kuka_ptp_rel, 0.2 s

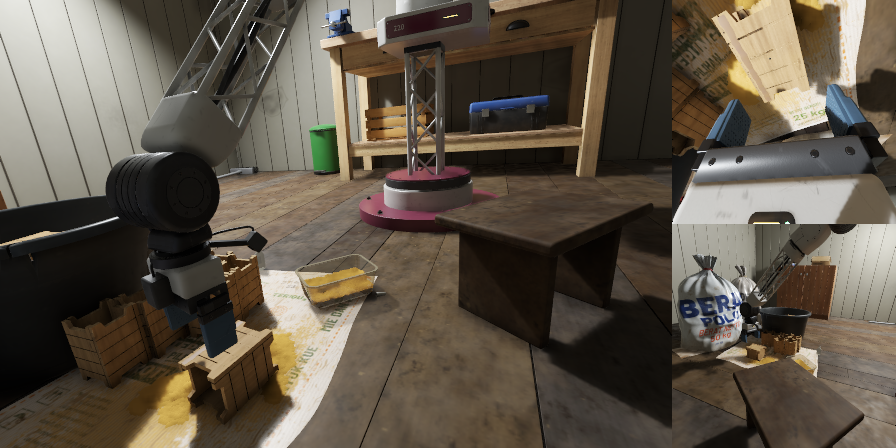R joints 6 87 29 21 0 44 -170, 1090 -106 132, -2 0 -100, 26 96 0, 94. Camera 1355 244 377, -86 -43 -29, -42 90 -9

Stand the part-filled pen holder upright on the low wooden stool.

PTP_REL {A1 0.18, A2 4.92, A3 -3.34, A4 -2.59, A5 0.61, A6 3.72, A7 -1.55}
